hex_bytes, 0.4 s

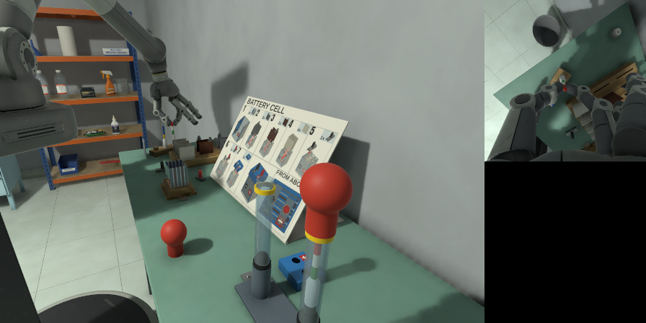R -297 271 1152, 11 98 16, 98 -9 -16, 3, tips 0 -15 175, 30 113 166, 0 11 178, -30 112 167. Base. Camera 400, 0 37 93, 100 -1 0

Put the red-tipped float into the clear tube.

82F81F6BA800800800FFF80080080080077E84B8008008008007A7831800800800
